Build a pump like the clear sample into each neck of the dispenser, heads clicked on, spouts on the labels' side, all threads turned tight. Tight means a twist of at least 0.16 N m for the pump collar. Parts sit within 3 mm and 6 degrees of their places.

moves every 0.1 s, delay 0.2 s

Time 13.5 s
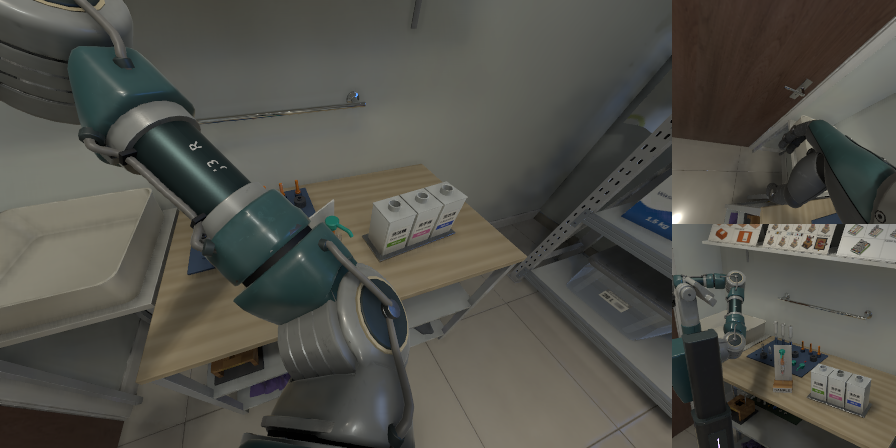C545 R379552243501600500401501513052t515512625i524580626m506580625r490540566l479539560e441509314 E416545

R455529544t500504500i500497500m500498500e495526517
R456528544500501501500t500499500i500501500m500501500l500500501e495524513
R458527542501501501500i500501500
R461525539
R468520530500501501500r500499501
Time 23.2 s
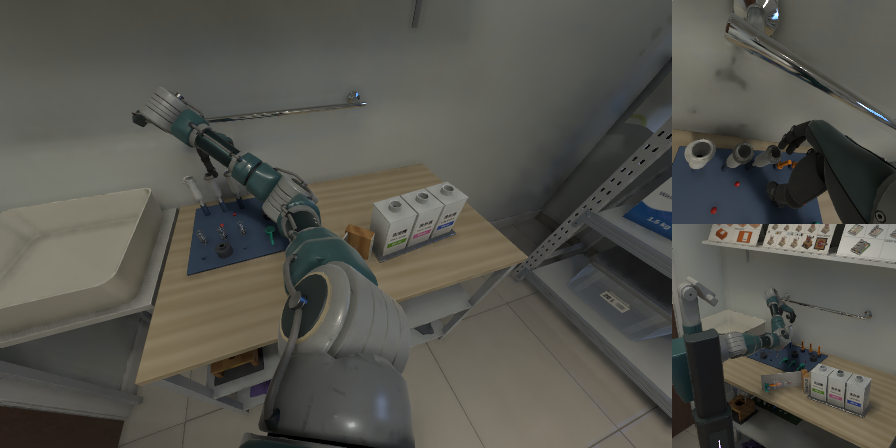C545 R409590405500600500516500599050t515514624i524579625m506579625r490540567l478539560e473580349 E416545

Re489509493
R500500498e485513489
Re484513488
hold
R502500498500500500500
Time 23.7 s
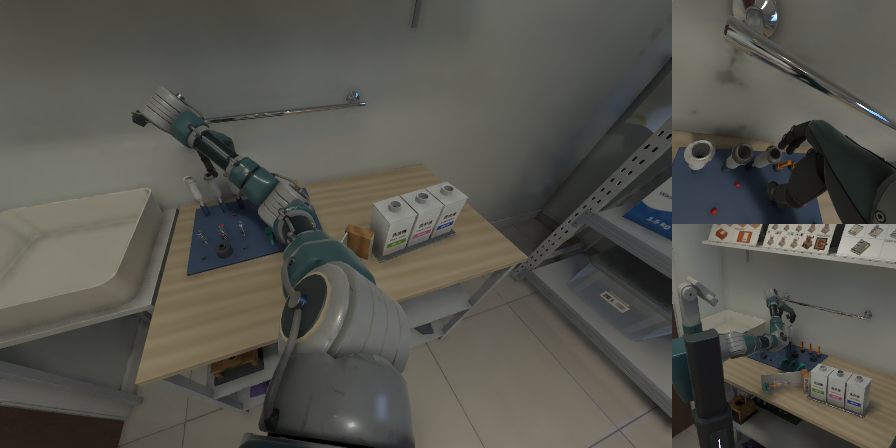C545 R409591405500600500516500599050t515514624i524579625m506579625r490540567l478539560e468585345 E416545

hold
hold
hold
R501502507
R501505514
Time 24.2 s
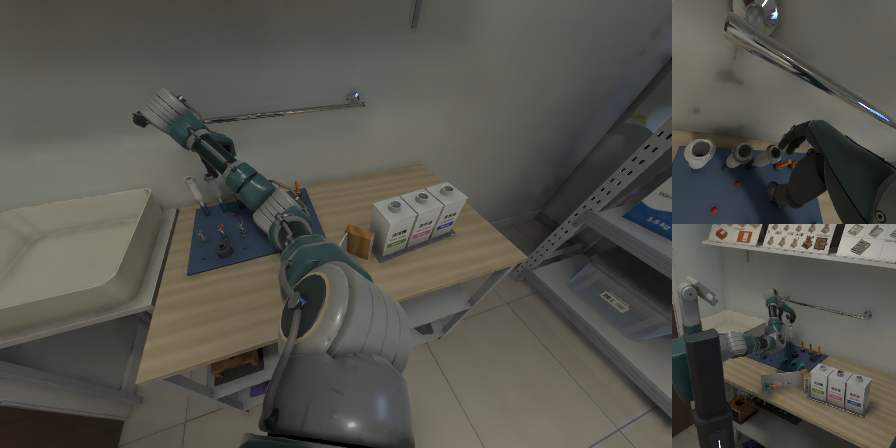C545 R409591405500600500516500599050t515514624i524579625m506579625r490540567l478539560e467586345 E416545

R502507517
R502506515500500500500
R502503509
R501500502
hold
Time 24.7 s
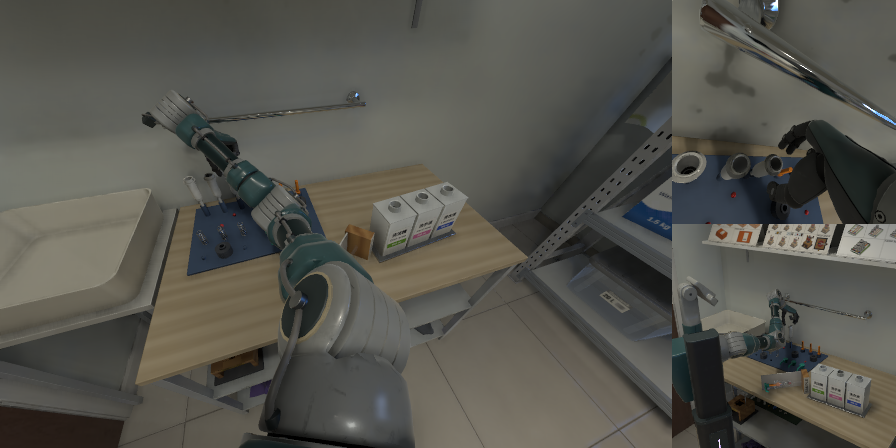C545 R409594412500600500517500599050t515514624i524579625m506579625r490540567l478539560e467584345 E416545

hold
R501510499t500503500i500497500m500498500
R501520499t500505500i500495500m500496500
R501523499i500495500m500496500
R501518498t500504500i500495500m500496500
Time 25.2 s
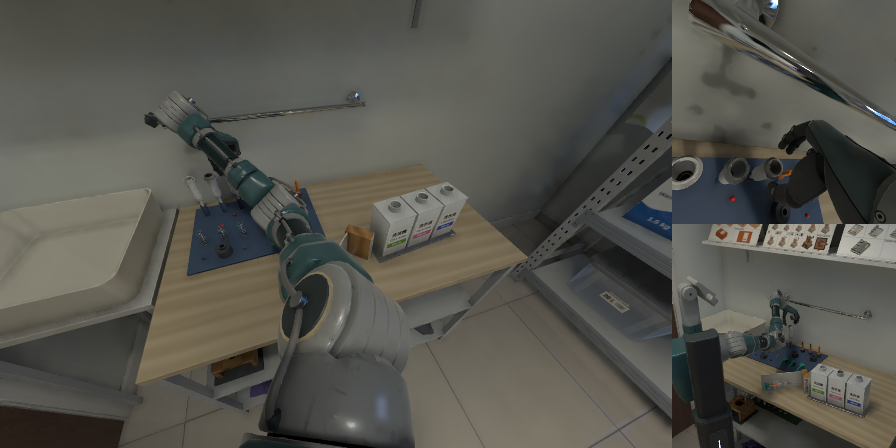C545 R409598412500600500517500599045t515517624i524576625m506577625r490540567l478539560e468586345 E416545

R502510498t500504500i500495500m500496500
Ri500495500m500496500
R501499499t499504500i500495500m500496500
Rt499504500i500495500m500496500
Rt500504500i500495500m500496500
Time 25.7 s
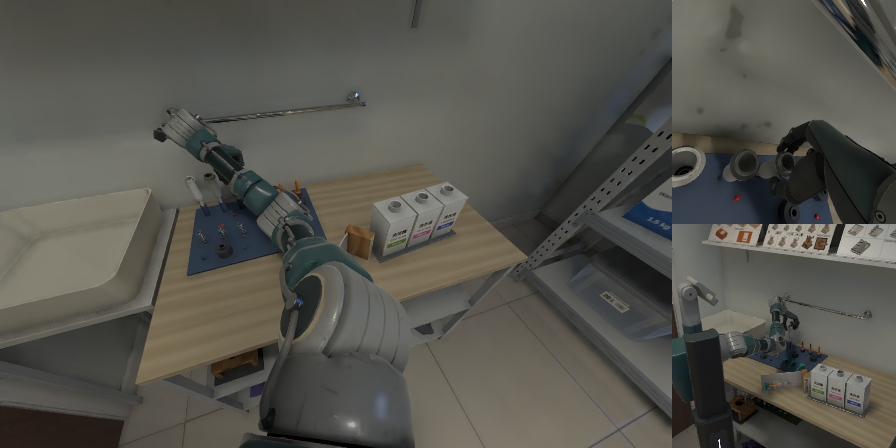C545 R409603412500600500517500599032t515522624i524568625m506571625r490540567l478539560e469588344 E416545

Rt500504500i500495500m500496500
Rt500504500i500495500m500496500
Rt500504500i500494500m500496500
Rt500499500i500500499m500496500
Ri499500499m500498500
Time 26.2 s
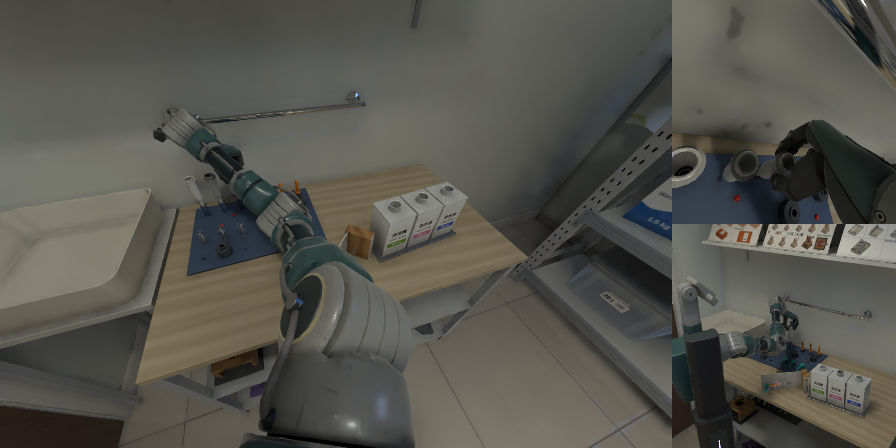C545 R409603412500600500517500599022t515526624i524563626m506565625r490540567l478539560e469588344 E416545

Rt501507499i499495499r500501499l501500499
Rt501514497i499492499m500498499r500500497l501500497
hold
Ri499492497m500496498r500500497l501500497
Rm500495498r500500497e495501498
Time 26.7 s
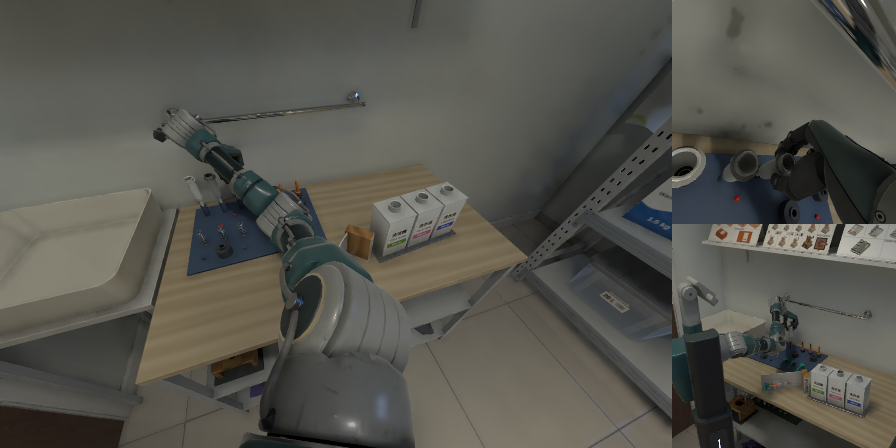C545 R409603412500600500517500599020t515528624i524562626m506564625r490540565l479539558e469588344 E416545

Rr500500497l500500498e486507491
Ri498492498r500500497l500500498e478511484
R500500497t502511497r500500497l500500498e472512479
Rt502513497i498491498m500495498r500501497l500501498e470509478
R500500497500500499500t502514497i498490497m500494498l500501498e469505477
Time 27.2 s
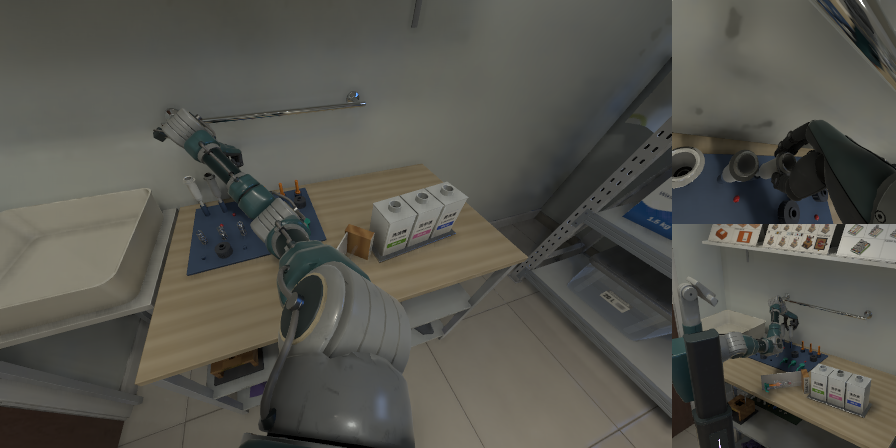C545 R409603412499600500517500599020t514528624i524562626m506564625r490540560l479540554e462593339 E416545

Rl500501498e469500477
Rt502514496r499501498e469497476
R500500498l500501499e469493476
Re469489476
R499499497i498489497r500502499l500501499e470485477
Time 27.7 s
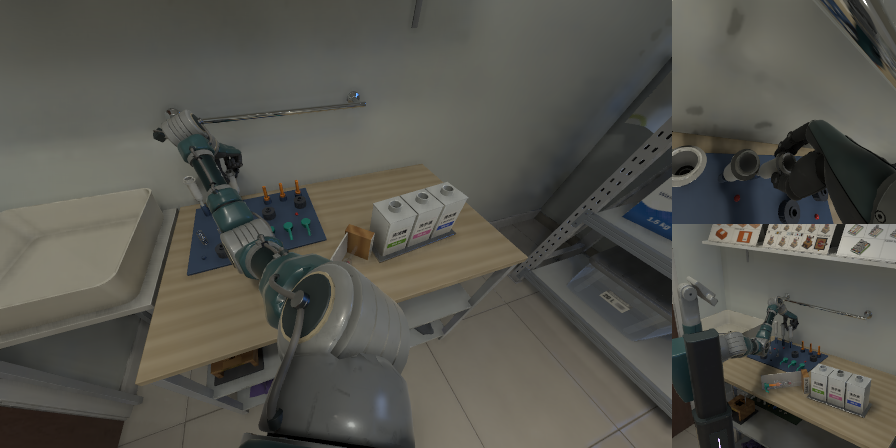C545 R409603412500600500517500599019t515528624i524561626m506564625r490541557l478541552e446594326 E416545

Re471481479
Re473478480
R499499498500499500500e475474482
Re478471484
R499489497e484471491
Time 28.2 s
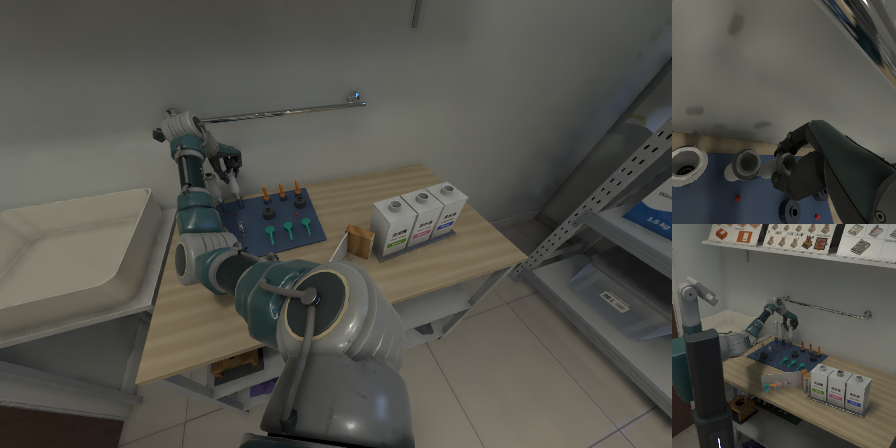C545 R410603413500600500517500598019t515528624i525561626m506564625r490543556l478542551e432584314 E416545

R500476497e492476499
R501468498e497479506
R502470498
R510476494
R522482487
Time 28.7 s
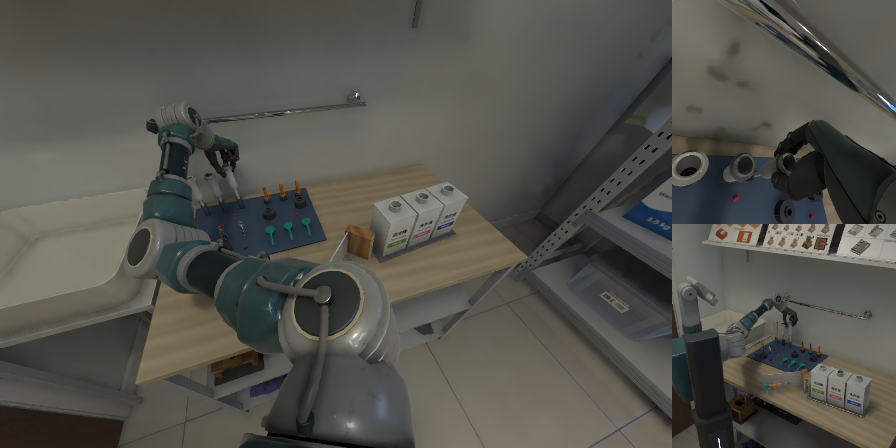C545 R409593412500600501517499599019t515528624i525561626m506564625r490543556l478542551e427573312 E416545

R536483479499500500500t503514497i497490496
R547482471
R554480467
R557479466
R559479468e497498494
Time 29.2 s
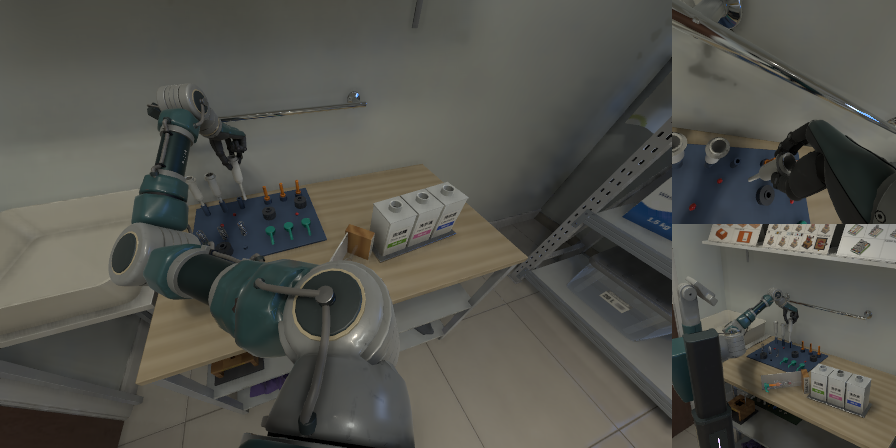C545 R428584401499600500517500599019t515528624i523561626m506563625r490543556l478542551e424575305 E416545

R561479469499501499500e498494499
R562479471e498486504
R563479473e500482510
R564480475e503480517
R565480477e508480526
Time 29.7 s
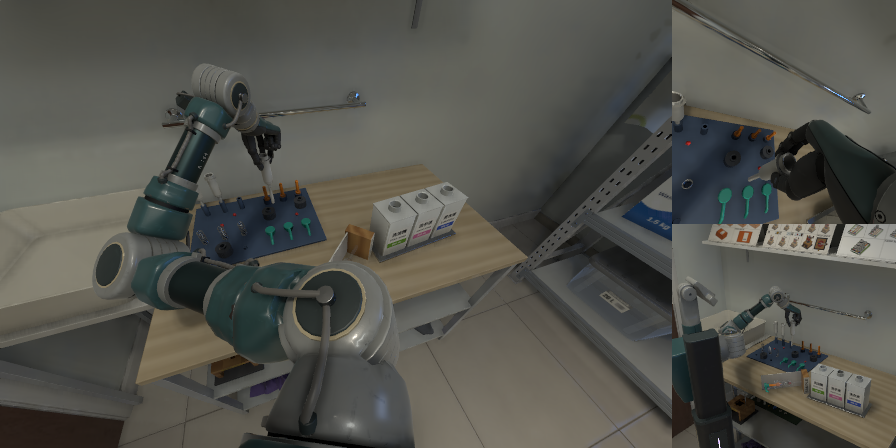C545 R459573386500600500518500598019t515528624i523561626m506563625r490543556l478542551e422571304 E416545

R566481479
R567481481e517469536
R567482484
R567483485e525455536
R568485488500500500500e531455537
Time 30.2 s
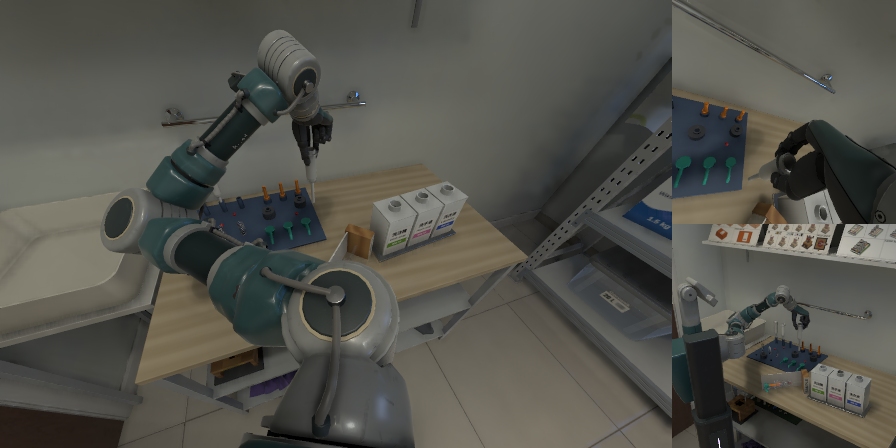C545 R492564376500600500518500598019t515528624i523561626m506563625r490543556l478542551e429557320 E416545

R568486489e538450534
R567489491500501500500e544459534
R564492493
R553496494
R540501494
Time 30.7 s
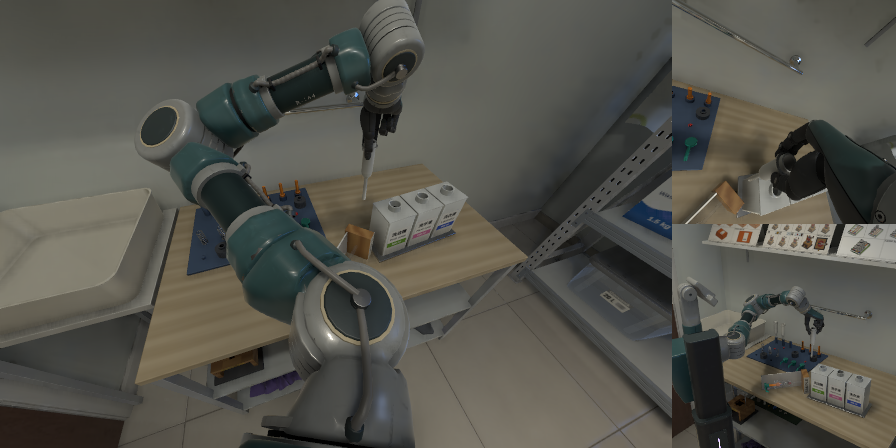C545 R526558371500600500519500598019t515528624i523561626m506563625r490543556l478542551e450534339 E416545

R522501495t501514496m500495498
R509500497
hold
hold
hold
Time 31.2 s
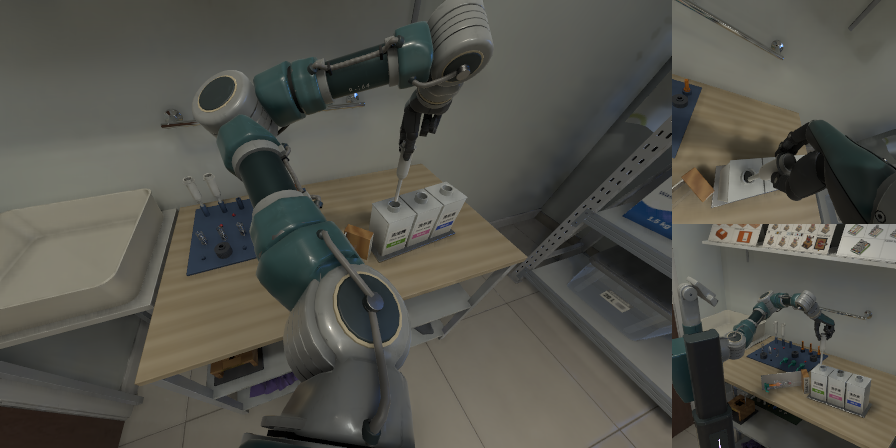C545 R537558369500600500519500598019t515528624i523561626m506563625r490543556l478542551e459532344 E416545

hold
R499500499
hold
hold
hold
R501513500503500499500
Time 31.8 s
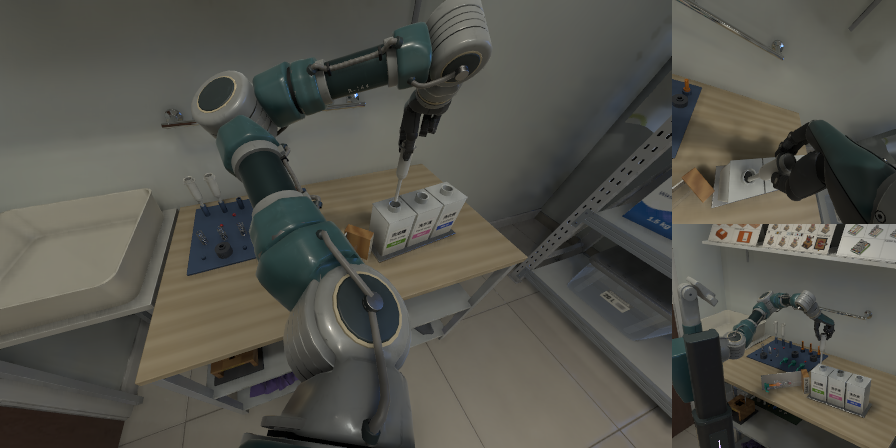C545 R537558369500600500519500598019t515528624i523561626m506563625r490543556l478542551e459532344 E416545

R502527502504500498500
R502538501503500499500
R501542500
R500541499501500500500
R500536499
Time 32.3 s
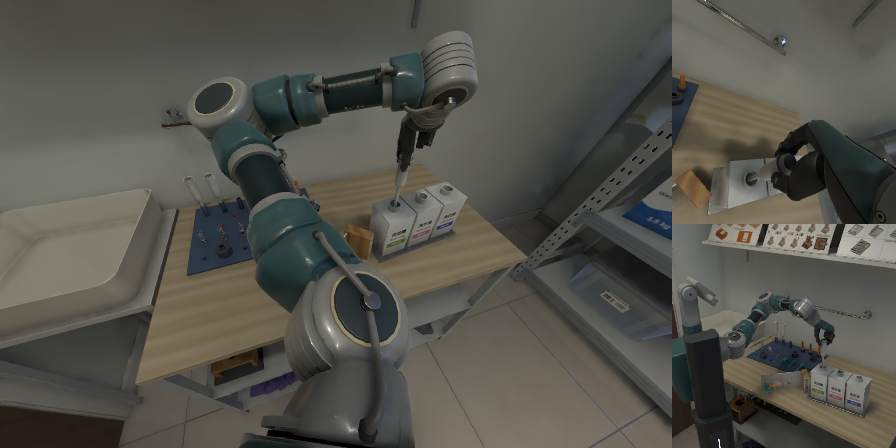C545 R538573370502600503519496598019t515528624i523561626m506563625r490543556l478542551e456535343 E416545

R500532499
R500531499
R500528499
R500523499
R500513499
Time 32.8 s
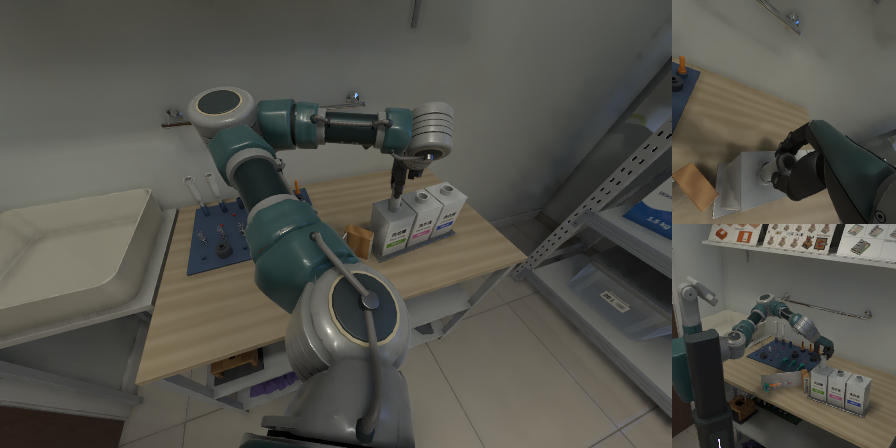C545 R538589370502600504519496598019t514528624i523561626m506563625r490543556l478542551e455537343 E416545

hold
hold
hold
Rt501507498i500495498m500498499
R500499499500501500500t501500500i500499500m500499500
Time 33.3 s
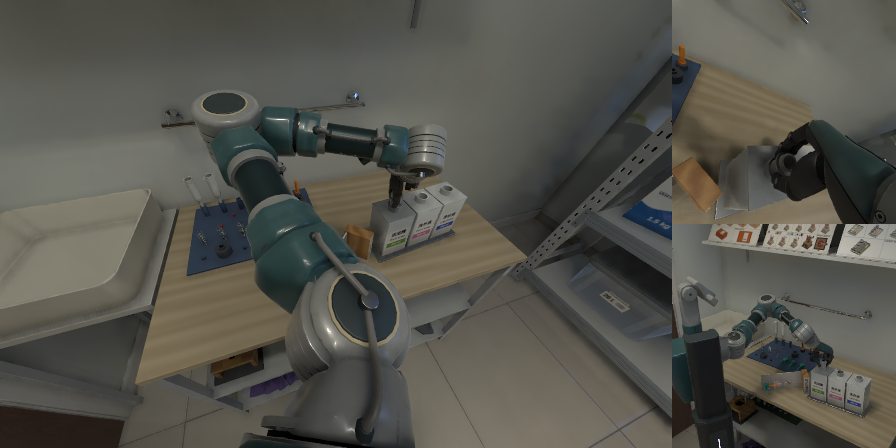C545 R538594370502600504519496598019t514528624i523561626m506563625r490543556l478542551e455537343 E416545

Rt500499500i500501500m500501500
R500499499500502500500t500499500i499502500m500502500
Rt500499500i499502500m500503500
R500499499500502500500t500498500i500503500m500503500
Rt501492500i500511500m500508500r500499504l500498503
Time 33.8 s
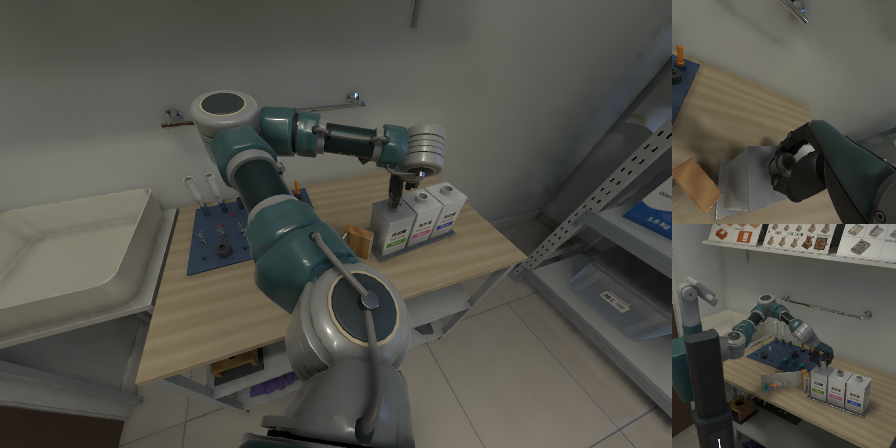C545 R538593370502600503521496598024t514525624i523563626m506565625r490543556l478542551e455537343 E416545

R501500499501502500500t501488500i500515500m500512500l500499503
R501500499501502500500r500498507l501498506
R501499499500502500500t500496500l500500503
Rm500502500r500500503l500500503
R500497499500501500500t500501500r500500502l500500502
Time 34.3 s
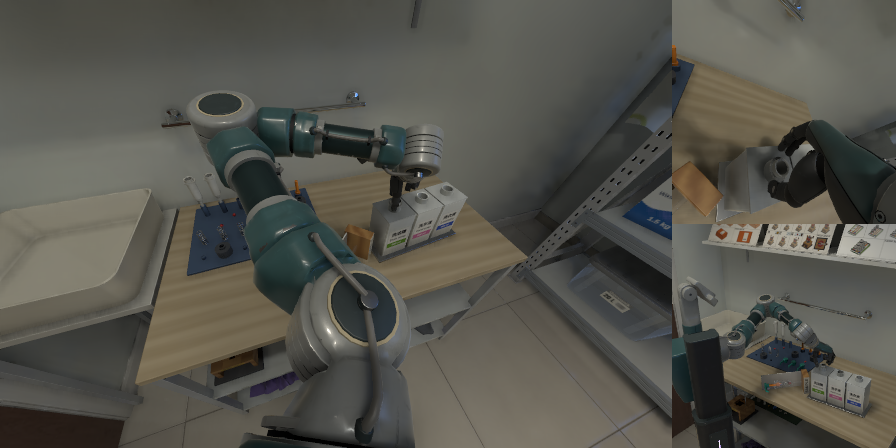C545 R538593370502600504524495597049t515514624i523578626m506578625r490541562l478540556e454537342 E416545

R496487500500497500500i501500500r500500502
R490477501500494500500
R470478506r500500501l501500501
R450486512500500500500
R436493515499503500500l500499501
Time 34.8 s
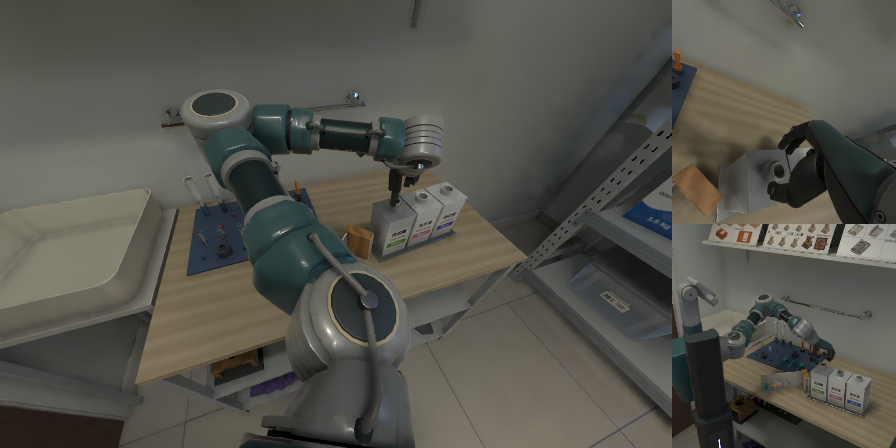C545 R532586372502600504520496598049t515515624i524579626m506579625r490541565l478540558e449536339 E416545

R433496515499503500500l500499501
R434499516499503500500
R435500516500503500500
R435500516500504501500
R435500515500504501500
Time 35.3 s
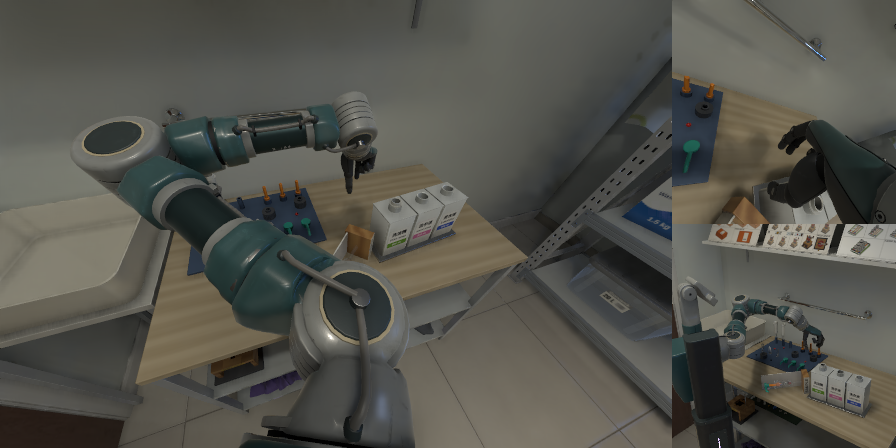C545 R499585381502600503525497597049t515515624i524579626m506579625r490541566l478539560e426542312 E416545

R435501516500503500500
R434502516500503500500
R435502516500503501500
R435502516500504501500
R435503516500504501500
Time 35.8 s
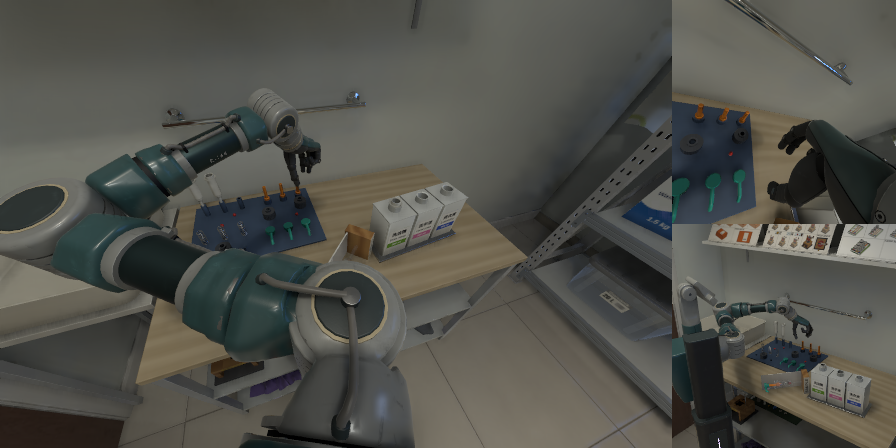C545 R468585389502600502530498595049t515515624i524579626m506579625r490541566l478539560e418551295 E416545

R435504515500503501500
R435504515500503501500
R435504516500503501500e503508511
R436505516500503501500e504504517
R437506516500503501500e507504522
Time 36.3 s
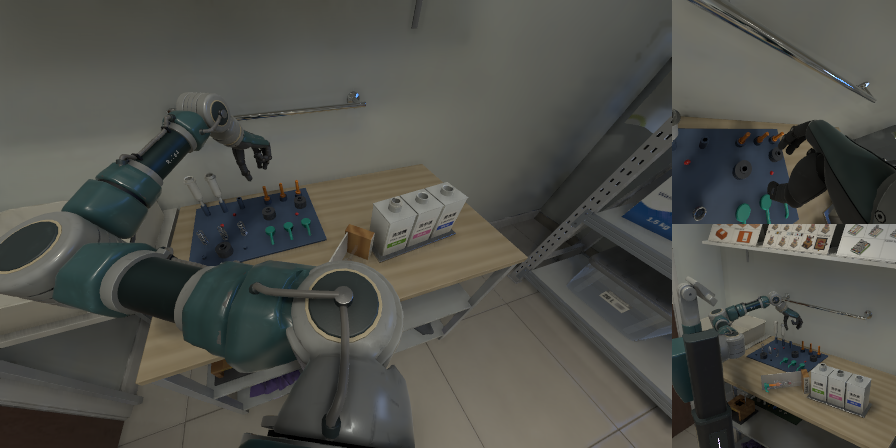C545 R433588398502600501536499593049t515515624i524579626m506579625r490541566l478539560e418557294 E416545

R439507514500503501500e509503530
R444506513500503502500e512497532
R455507510500503502500
R469505507
R485502503
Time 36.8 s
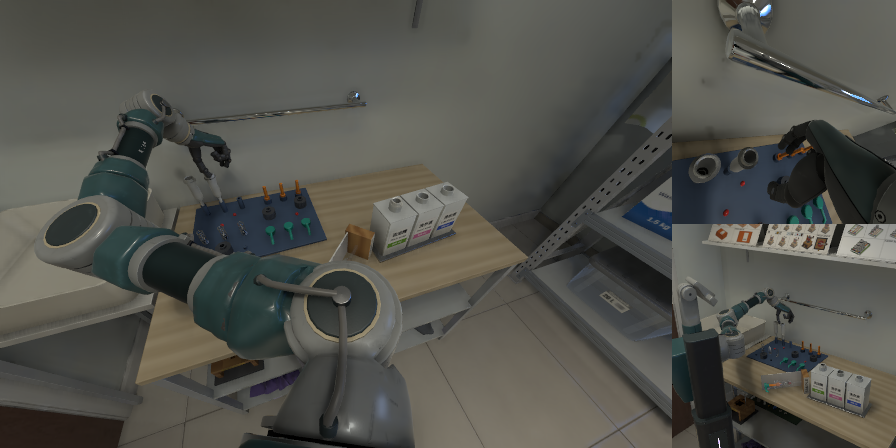C545 R402592406501600500541500591049t515515624i524579626m506579625r490541566l478539560e423557307 E416545

R495499500
R500498499
hold
R502501499t500503500i500496499m500497500
R504510500t500505500i500494499m500495500
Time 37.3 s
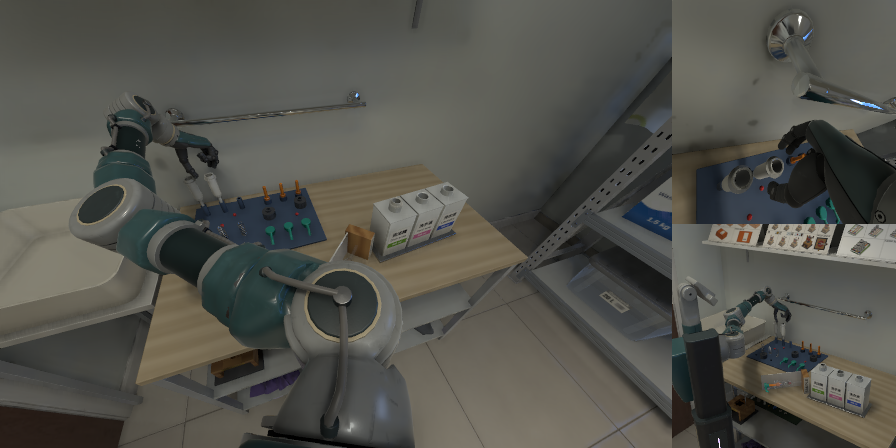C545 R395593408500600500542500591049t515515624i524579626m506579625r490541566l478539560e424557311 E416545

R505520500t500505500
R504524500t500504500i500496500m500495500
R503521500t500504500i500496500m500495500
R502512499t500504500m500495500
Rt500504500i500496500m500495500
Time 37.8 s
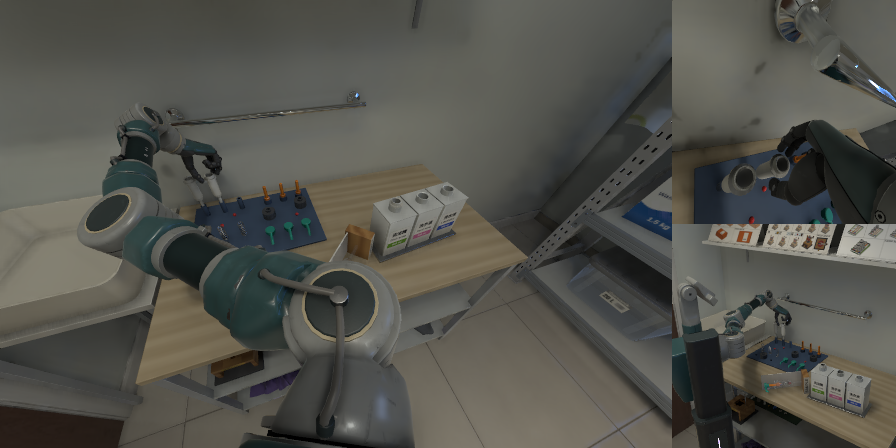C545 R396601408500600500542500591037t515520624i524572625m506572625r490541566l478539560e424562310 E416545

Rt500504500i500497500m500495500
Rt500504500i500496500m500495500
Rt500505500i500496500m500495500
Rt500505500m500495500
Rt500499500i500496501m500501500
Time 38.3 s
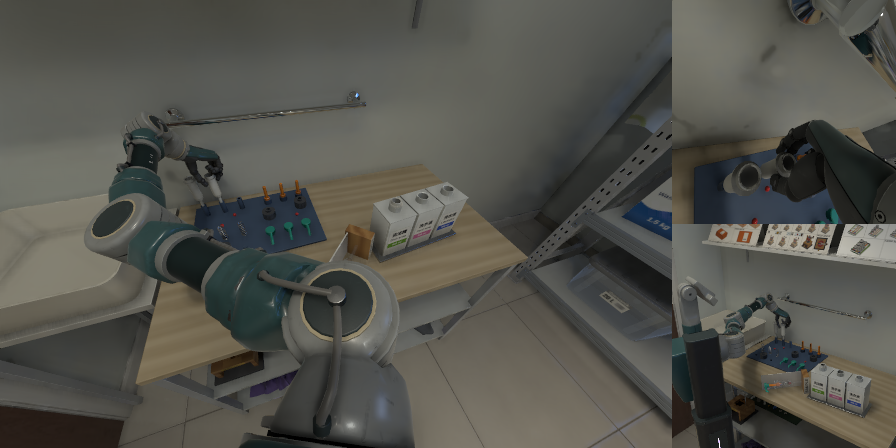C545 R396603408500600500542500591024t515526625i524566625m506565625r490541566l478539560e424563310 E416545

Ri500496500m500501499
Ri500495500
Rt500507498i499499499m500497499
Rt501513498i499498499m500495499r500500498l500501498
Rt501510498i499499499r500500497l501500497
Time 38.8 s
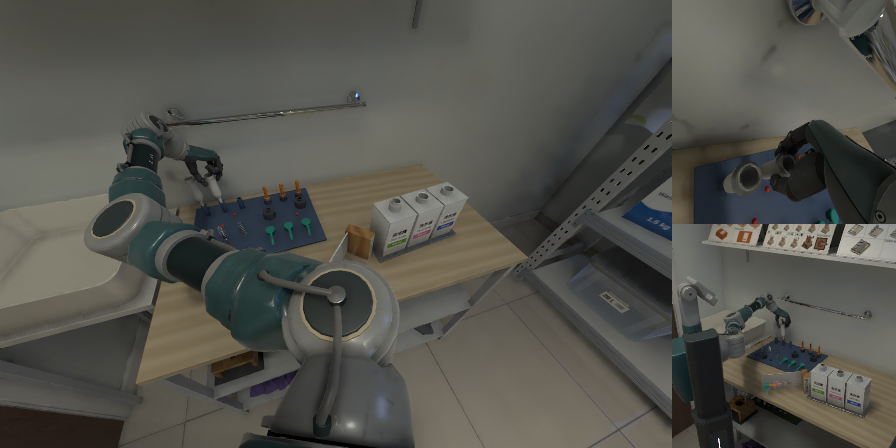C545 R396603408500600500542500591023t515525624i524562626m506565625r490541566l478539560e424563310 E416545

Ri499496499m500495499r500500497l501500497
Rt501509498i499494498m500493498r500500497l501501498
R502499498t500510498r500500497l501501498
R502498498r500500497l500500498
Rr500500497l500500498
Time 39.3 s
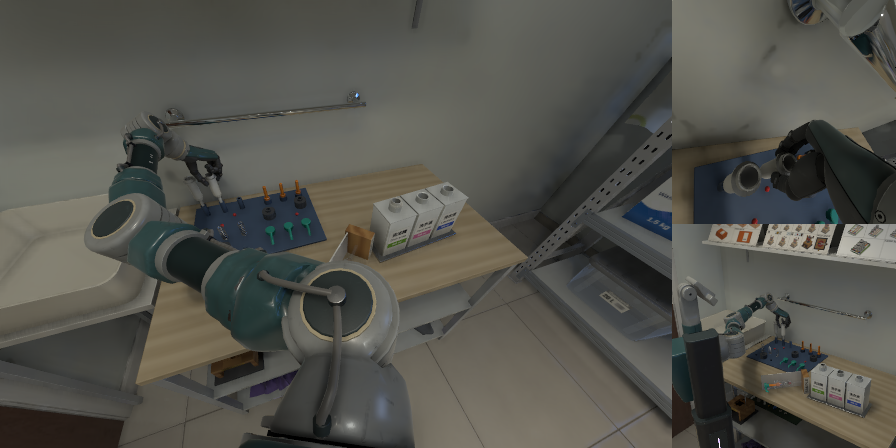C545 R396603408500600500542500591020t515528624i524562625m506564625r490541561l479540556e424563310 E416545

Ri499496499l500500498
Rr500501497l500501498
hold
R502492498
R502479498r499501499l500501499
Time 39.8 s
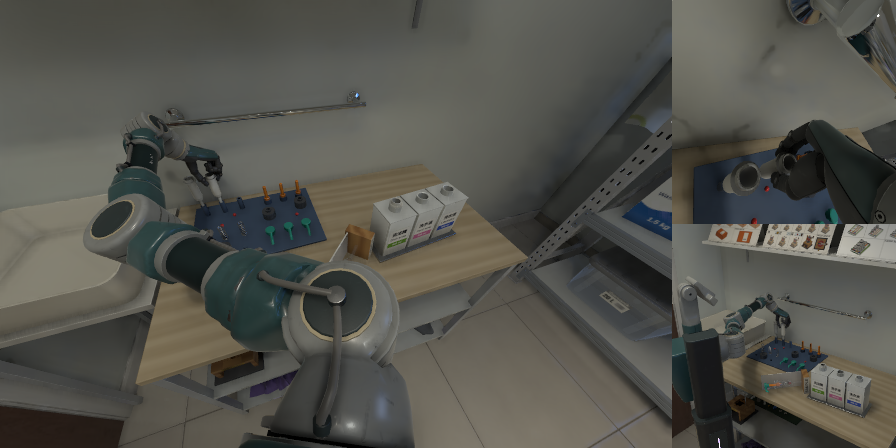C545 R396603408500600500542500591020t515528625i524562625m506564625r490541557l479541552e424563310 E416545

R501469498
R501469498
R509477498e500487500
R524487495500499500500e494494488
R540490492
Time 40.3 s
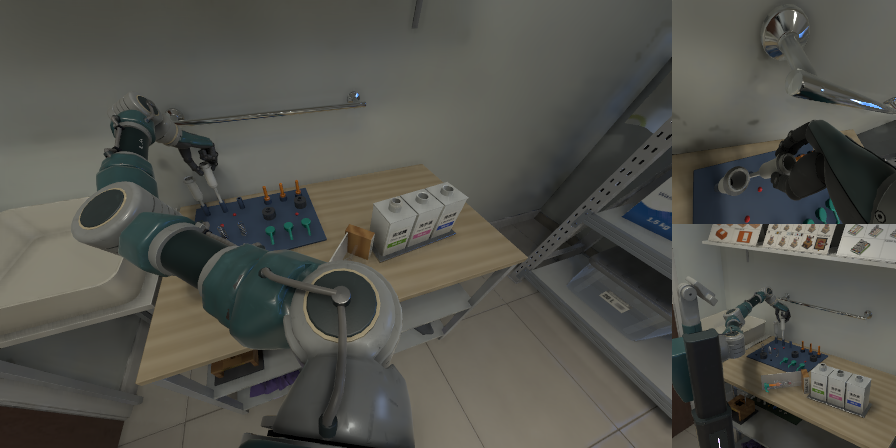C545 R397591408500600500542500591020t515528625i524562625m506564626r490542556l478542551e424556310 E416545

R553488489500498500500t500511497m499493497r500501499
R562485488500497500500t500512497i499494499m499492497
R566482488500497500500t500514496i499494498m500491496e495489485
R567480488500497499500i499493498e498483493
R567480488500497499500
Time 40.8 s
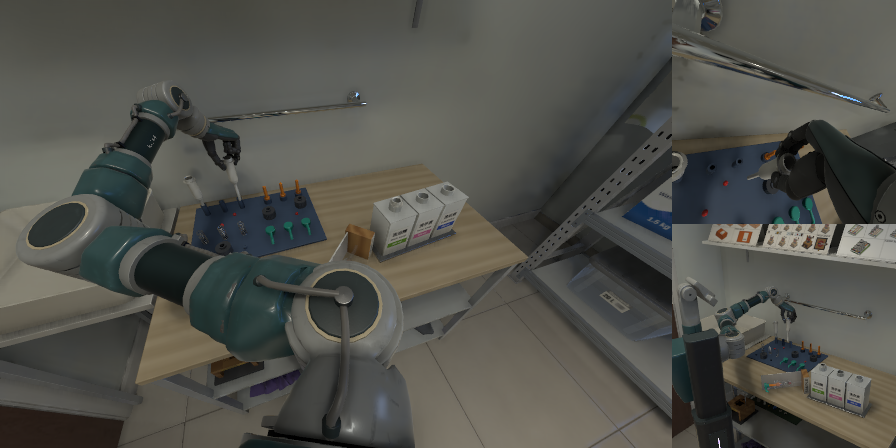C545 R428583403499600500537500593019t515528624i523562625m506564625r490543556l478542551e419554298 E416545

R567481488t501514496
R567479488500498500500i499494498
R567480488499497500500
R568480488500497500500e510473518
R567481487500497499500e512471519
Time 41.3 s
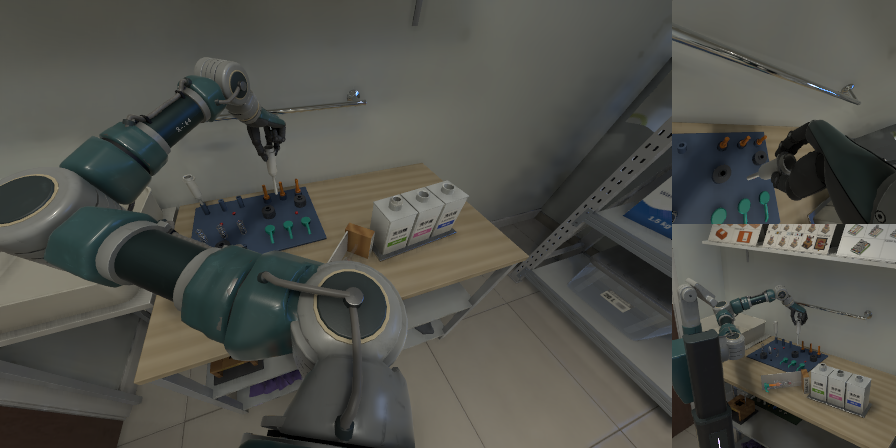C545 R459573397499600500533500594019t515528624i524562625m507564625r490543556l478542551e420542300 E416545

R567481487500497499500e517468523
R567482487500497500500e521470527
R567481488500497500500e526470530
R567482488500497499500
R568483487500497499500
